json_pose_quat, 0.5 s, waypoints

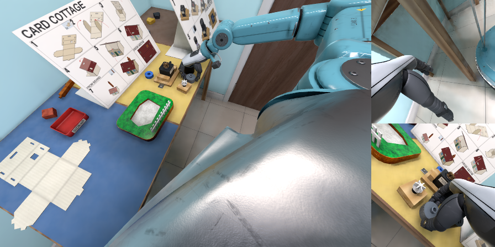R 486 -386 798, 0 0 -100, 87 49 0, 40, tips 14 17 125, 21 72 126, 4 73 125. L 108 347 508, 0 0 -100, -94 34 0, 96, tips 15 12 123, 21 -106 124, 4 -106 125. Base. Camera 160 -44 1237, 34 -32 -89, -69 -72 0
{"right": {"position": [0.486, -0.386, 0.798], "rotation": [0.000, 0.506, 0.863, 0.001], "gripper": 0.040, "thumb": [0.014, 0.017, 0.125], "index": [0.021, 0.072, 0.126], "middle": [0.004, 0.073, 0.125]}, "left": {"position": [0.108, 0.347, 0.508], "rotation": [0.000, 0.576, -0.818, -0.002], "gripper": 0.096, "thumb": [0.015, 0.012, 0.123], "index": [0.021, -0.106, 0.124], "middle": [0.004, -0.106, 0.125]}, "base": [0.000, 0.000, 0.000]}

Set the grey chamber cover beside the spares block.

{"right": {"position": [0.493, -0.382, 0.851], "rotation": [0.000, 0.506, 0.862, 0.001], "gripper": 0.052, "thumb": [0.015, 0.013, 0.124], "index": [0.021, 0.080, 0.126], "middle": [0.004, 0.080, 0.125]}, "left": {"position": [0.108, 0.347, 0.507]}}
